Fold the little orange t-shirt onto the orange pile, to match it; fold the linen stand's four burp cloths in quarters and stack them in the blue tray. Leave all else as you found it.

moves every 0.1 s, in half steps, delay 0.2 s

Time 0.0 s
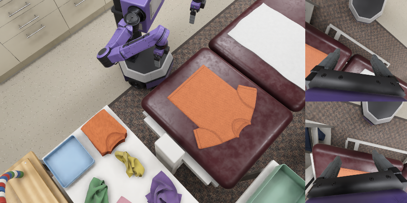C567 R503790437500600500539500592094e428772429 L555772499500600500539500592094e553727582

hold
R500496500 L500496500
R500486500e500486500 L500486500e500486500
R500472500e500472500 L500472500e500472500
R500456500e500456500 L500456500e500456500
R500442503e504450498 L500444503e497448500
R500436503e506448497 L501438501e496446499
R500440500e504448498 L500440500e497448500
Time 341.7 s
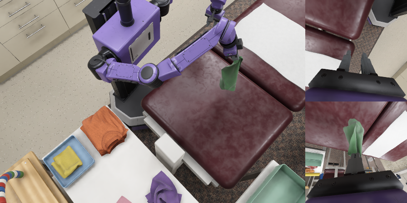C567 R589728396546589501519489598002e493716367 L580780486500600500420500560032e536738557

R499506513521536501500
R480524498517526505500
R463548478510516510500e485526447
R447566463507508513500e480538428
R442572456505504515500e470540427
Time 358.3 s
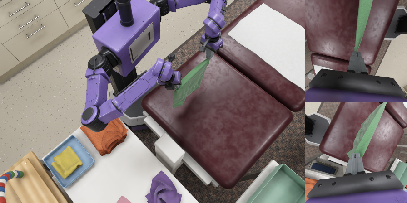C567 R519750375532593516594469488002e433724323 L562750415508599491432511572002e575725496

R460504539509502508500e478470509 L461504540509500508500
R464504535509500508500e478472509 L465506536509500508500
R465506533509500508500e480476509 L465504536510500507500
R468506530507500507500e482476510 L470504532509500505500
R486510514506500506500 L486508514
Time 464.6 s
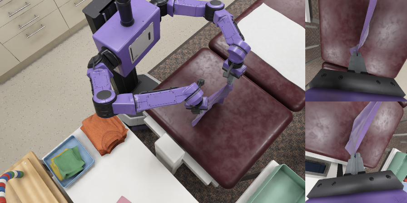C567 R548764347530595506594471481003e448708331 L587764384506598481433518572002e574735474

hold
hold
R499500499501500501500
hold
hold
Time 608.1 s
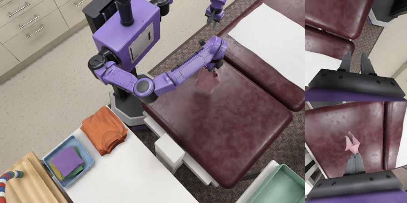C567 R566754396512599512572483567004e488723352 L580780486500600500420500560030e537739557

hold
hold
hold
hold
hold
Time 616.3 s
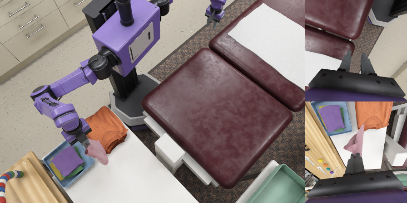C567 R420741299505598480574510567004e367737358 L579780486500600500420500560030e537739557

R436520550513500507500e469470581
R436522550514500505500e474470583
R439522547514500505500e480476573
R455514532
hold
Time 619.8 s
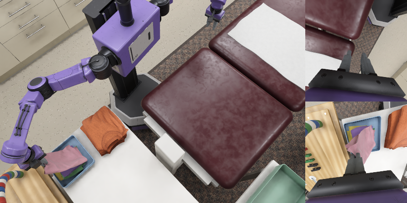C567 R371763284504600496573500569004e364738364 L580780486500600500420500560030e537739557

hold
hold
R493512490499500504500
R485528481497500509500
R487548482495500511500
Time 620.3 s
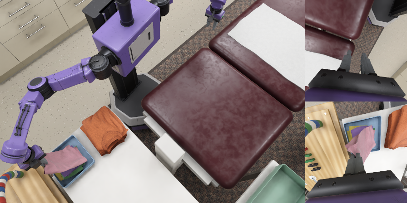C567 R371763284503600496573500569004e364738364 L580780486500600500420500560030e537739557

R494562492496500513500
R500570500496500513500
R506572506496500513500
R516568515495500514500e492536526
R526562525495500517500
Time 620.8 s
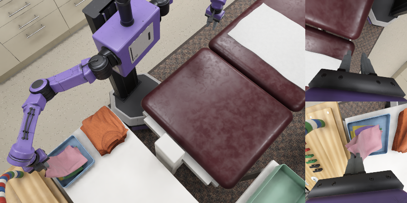C567 R370775282495600494573508568004e363745365 L579780486500600500420500560030e537739557

R533556532495500517500
R535552533495500517500
R526536525
hold
R503506503499500501500
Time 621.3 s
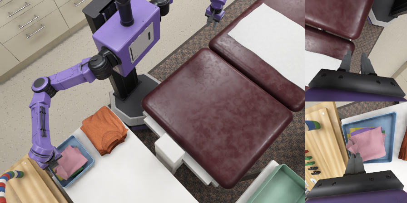C567 R375788287483598490571520568004e361749372 L580780486500600500420500560030e537739557

hold
R500500500
hold
R503500503
R507506510494496506500
R513512518490494513500
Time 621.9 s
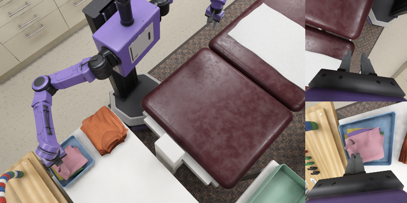C567 R376789288481598489570521568004e361750373 L580780486500600500420500560030e537739557

R516516524486492517500
R519516526485492516500e495520534
R519516526485492516500e495522537
R519518526485492516500
R519524529483492517500
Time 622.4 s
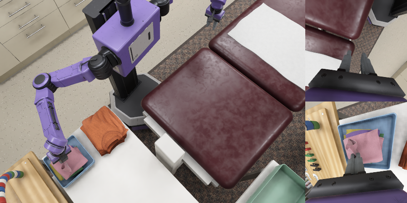C567 R379792292473594480565533569004e360753379 L580780486500600500420500560030e537739557

R520530531483492517500
R522532532481492517500
R522532529482492516500e495500540
R515522519487494510500
R507510510
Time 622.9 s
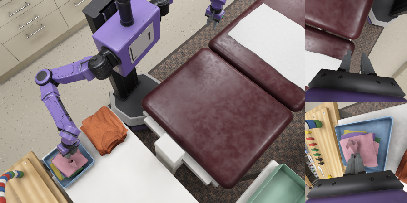C567 R384798298463587467555550567004e359756388 L580780486500600500420500560030e537739557

hold
hold
hold
R506502503497500503500e497490500
R511506508494500506506e496480499
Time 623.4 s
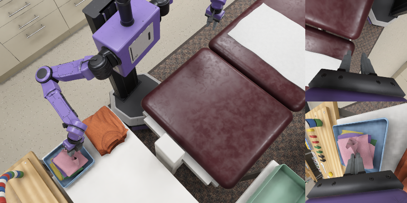C567 R385800300461584463552554566004e359755389 L580780486500600500420500560030e537739557

R511506508e496472496
R507504507497500503511e497470494
R503502503e497472494
R504502504e498472493
R512502514501500499500e497468497
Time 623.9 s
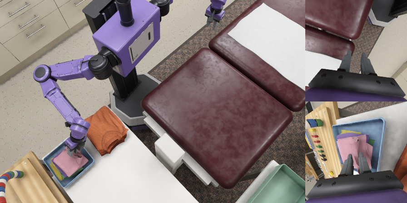C567 R387801301458582461551557565021e358750389 L580780486500600500420500560030e537739557

R520502528503500497504e499458499
R526504536504500496500e497466506
R528502538506500494508e499478507
R522486529510502490500
R515468517514504483508
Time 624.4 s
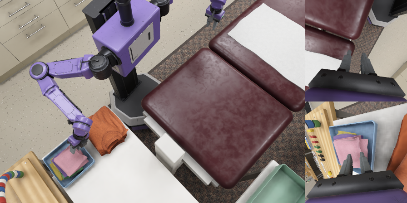C567 R391801306460583462552555566033e358743389 L580780486500600500420500560030e537739557

R510452507519504477500
R507448501521506475506
R497446492522506480500
R487446479525508485506
R480446469527508490500
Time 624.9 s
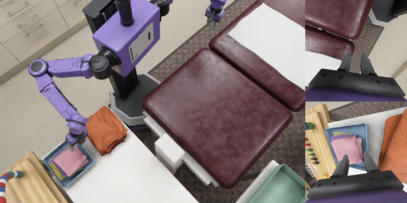C567 R393792308472592474561538569047e357740389 L580780486500600500420500560030e537739557

R479446467527508490506
R479444467527508490500
R478444468525508491506
R477444467525508491500
R477444467525508491506
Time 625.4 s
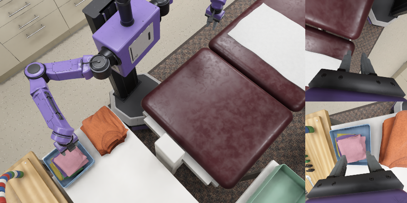C567 R388780302479598495568518571065e360731378 L580780486500600500420500560030e537739557

R478444465525508491500
R481448468525508491500e528466444
R485464478517506494500
hold
R497494497
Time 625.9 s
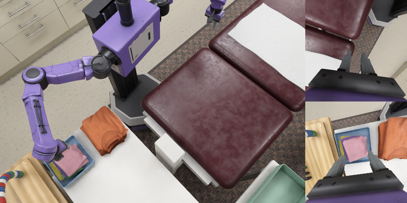C567 R384769295486598514572501569071e365723367 L580780486500600500420500560030e537739557

hold
hold
hold
R512474520501500501506 L500500500500500500517
R525448540501500501512 L500500500500500500533
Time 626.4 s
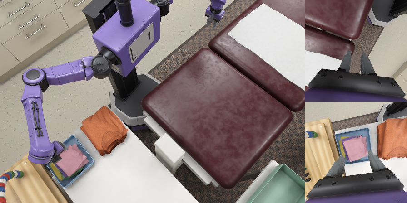C567 R384768295486598515573500569071e365723366 L580780486500600500420500560030e537739557

R534428557
R537424563500500500506 L501502501499500501518
R538424564
R538424561501500499506 L500500500500500500516
R538424561
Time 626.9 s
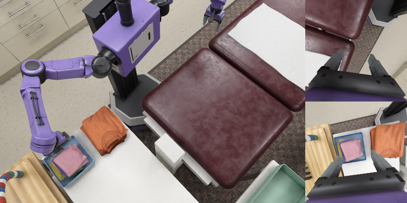C567 R390755305485598515573501569089e366713374 L580780486500600500420500560078e537739557

R537426557e519444546
R526448542
L500500500
hold
R500500500
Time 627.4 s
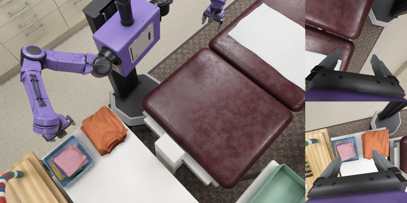C567 R397742315486598515573500569094e369703382 L580780486500600500420500560094e537739557

hold
hold
hold
hold
hold
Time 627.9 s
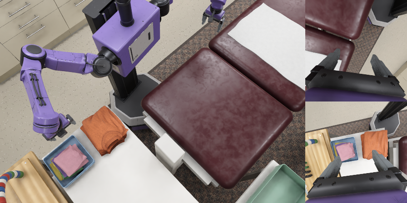C567 R397742316486598515573500569094e369702382 L580780486500600500420500560094e537739557

R499500501
hold
hold
hold
hold
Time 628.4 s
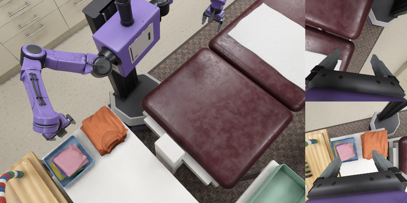C567 R397742316486598515573500569094e369702382 L580780486500600500420500560094e537739557

hold
hold
hold
hold
hold
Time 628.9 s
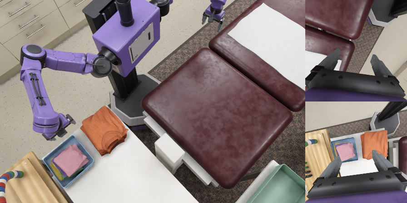C567 R397742316486598515573500569094e369702382 L580780486500600500420500560094e537739557

hold
hold
hold
hold
hold
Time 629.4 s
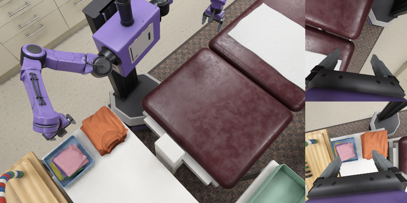C567 R397742316486598515573500569094e369702382 L580780486500600500420500560094e537739557

done
